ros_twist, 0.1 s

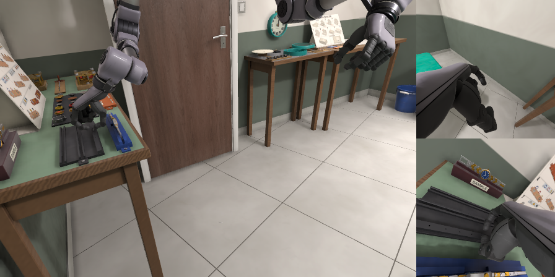R 281 -507 884, 1 -3 -100, -20 -98 3, 3, tips 16 34 109, 22 60 110, 5 44 74, -11 40 66, -27 37 60. L 608 107 1056, -28 -57 -77, -93 35 7, 32, tips 15 -14 109, 24 -79 111, 5 -43 74, -11 -40 66, -27 -38 59. Base. Camera 1064 -370 1197, -85 26 -47, 32 94 -6

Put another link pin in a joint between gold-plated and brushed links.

right_twist: {linear: {x: 0.000, y: 0.000, z: 0.000}, angular: {x: 0.00, y: 0.00, z: 0.00}}
right_gripper: {position: 0.002}
right_thumb: {thumb_x: -0.001, thumb_y: 0.015, thumb_z: 0.000}
right_index: {index_x: -0.001, index_y: -0.026, index_z: -0.008}
right_middle: {middle_x: 0.000, middle_y: 0.000, middle_z: 0.000}
right_ring: {ring_x: 0.000, ring_y: 0.000, ring_z: 0.000}
right_little: {little_x: 0.000, little_y: 0.000, little_z: 0.000}
left_twist: {linear: {x: 0.000, y: 0.000, z: 0.000}, angular: {x: 0.00, y: 0.00, z: 0.00}}
left_gripper: {position: 0.032}
left_thumb: {thumb_x: 0.000, thumb_y: 0.000, thumb_z: 0.000}
left_index: {index_x: 0.000, index_y: 0.000, index_z: 0.000}
left_middle: {middle_x: 0.000, middle_y: 0.000, middle_z: 0.000}
left_ring: {ring_x: 0.000, ring_y: 0.000, ring_z: 0.000}
left_little: {little_x: 0.000, little_y: 0.000, little_z: 0.000}
cmd_vel: {linear: {x: 0.000, y: 0.000}, angular: {z: 0.00}}
